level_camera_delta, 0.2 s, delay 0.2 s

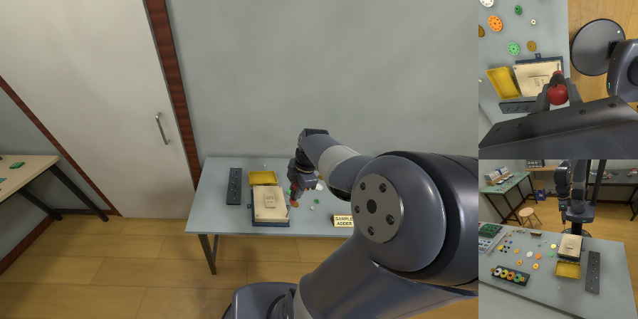R 209 473 380, 0 100 1, 17 1 -98, 31. Base. Camera 1505, 0 64 77, 100 0 0

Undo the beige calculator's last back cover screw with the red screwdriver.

R499504501499574501491 B500500500
